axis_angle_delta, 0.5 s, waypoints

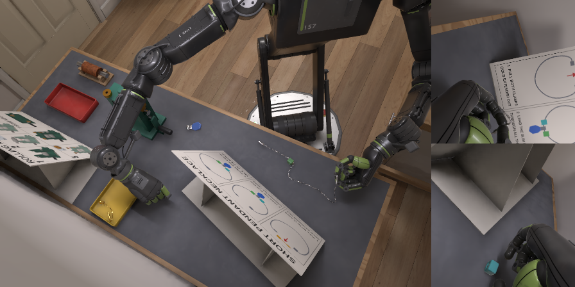R 450 -574 884, -1 -1 -100, 61 79 -1, 18, tips 17 24 107, 17 69 108, 7 44 74, -10 40 66, -21 39 59. L 503 -55 972, -5 -100 0, -80 4 60, 0, tips 17 -39 106, 19 -51 108, 7 -45 63, -10 -42 56, -22 -42 51. Base. Camera 778 -302 1871, -43 -7 -90, 10 99 -12

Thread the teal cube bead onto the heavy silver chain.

right position: 0.2 0.8 -3.0; rotation: 0.16 0.78 0.61 0.7; gripper: 1.7; thumb: 0.0 0.0 0.0; index: 0.0 0.0 0.0; middle: 0.0 0.0 0.0; ring: 0.0 0.0 -0.1; little: 0.0 0.0 0.0
left position: 0.0 0.0 0.0; thumb: 0.3 -1.9 -1.3; index: 0.5 1.9 -1.5; middle: 0.0 0.0 0.0; ring: 0.0 0.0 0.0; little: 0.1 0.0 0.0
